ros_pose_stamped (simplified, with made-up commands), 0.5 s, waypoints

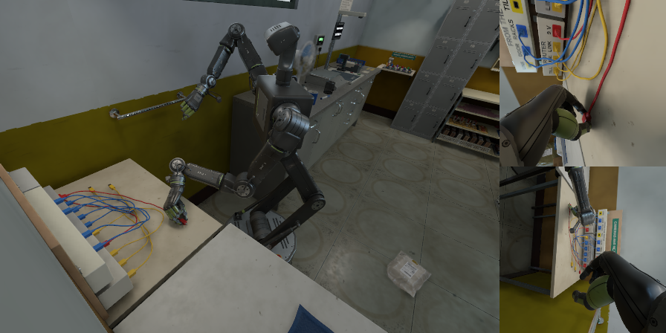R 445 -219 247, 68 -7 -73, 9 100 -1, 13, tips 15 27 125, 15 67 125, 6 44 74, -10 40 66, -22 39 59. L 455 270 14, -47 49 -74, -71 -70 -1, 4, tips 15 -33 125, 16 -61 126, 6 -43 74, -10 -40 66, -22 -39 60. Base. Camera 364 913 763, -20 -78 -59, -98 19 9
right_pose: {position: {x: 0.4455, y: -0.2190, z: 0.2473}, orientation: {x: 0.043, y: 0.930, z: -0.020, w: 0.364}}
right_gripper: {position: 0.0132}
right_thumb: {thumb_x: 0.0154, thumb_y: 0.0271, thumb_z: 0.1248}
right_index: {index_x: 0.0153, index_y: 0.0669, index_z: 0.1254}
right_middle: {middle_x: 0.0064, middle_y: 0.0436, middle_z: 0.0740}
right_ring: {ring_x: -0.0102, ring_y: 0.0401, ring_z: 0.0658}
right_little: {little_x: -0.0216, little_y: 0.0394, little_z: 0.0594}
left_pose: {position: {x: 0.4547, y: 0.2703, z: 0.0136}, orientation: {x: -0.860, y: 0.358, z: 0.334, w: 0.144}}
left_gripper: {position: 0.0041}
left_thumb: {thumb_x: 0.0148, thumb_y: -0.0332, thumb_z: 0.1247}
left_index: {index_x: 0.0157, index_y: -0.0612, index_z: 0.1257}
left_middle: {middle_x: 0.0065, middle_y: -0.0434, middle_z: 0.0742}
left_ring: {ring_x: -0.0098, ring_y: -0.0403, ring_z: 0.0659}
left_little: {little_x: -0.0216, little_y: -0.0387, little_z: 0.0597}
base: {forward: 0.0000, left: 0.0000, turn_left: 0.000}

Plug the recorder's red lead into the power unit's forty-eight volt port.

right_pose: {position: {x: 0.4454, y: -0.2191, z: 0.2473}, orientation: {x: 0.042, y: 0.930, z: -0.021, w: 0.364}}
right_gripper: {position: 0.0128}
right_thumb: {thumb_x: 0.0154, thumb_y: 0.0275, thumb_z: 0.1243}
right_index: {index_x: 0.0151, index_y: 0.0666, index_z: 0.1251}
right_middle: {middle_x: 0.0063, middle_y: 0.0434, middle_z: 0.0738}
right_ring: {ring_x: -0.0103, ring_y: 0.0401, ring_z: 0.0656}
right_little: {little_x: -0.0214, little_y: 0.0394, little_z: 0.0595}
left_pose: {position: {x: 0.4600, y: 0.2645, z: 0.0494}, orientation: {x: -0.841, y: 0.400, z: 0.328, w: 0.160}}
left_gripper: {position: 0.0000}
left_thumb: {thumb_x: 0.0159, thumb_y: -0.0488, thumb_z: 0.1193}
left_index: {index_x: 0.0177, index_y: -0.0461, index_z: 0.1202}
left_middle: {middle_x: 0.0065, middle_y: -0.0435, middle_z: 0.0698}
left_ring: {ring_x: -0.0098, ring_y: -0.0403, ring_z: 0.0615}
left_little: {little_x: -0.0204, little_y: -0.0399, little_z: 0.0562}
base: {forward: -0.0001, left: 0.0000, turn_left: 0.000}
